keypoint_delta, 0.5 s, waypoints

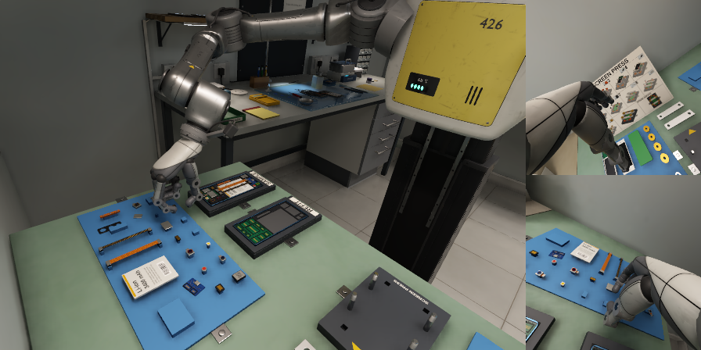R -146 389 509, 14 98 -13, -79 4 -61, 9, tips 17 33 122, 18 69 124, 7 47 80, -11 43 71. L 253 117 106, 0 100 0, 76 0 66, 104, tips 9 10 133, 25 -112 135, 7 -113 135, -11 -113 131. Base. Camera 1229, 4 50 87, 100 -7 0

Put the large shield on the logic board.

R474506509496502493488498487t500500500i499500500m500499499r500500500 L500500499 B500500500
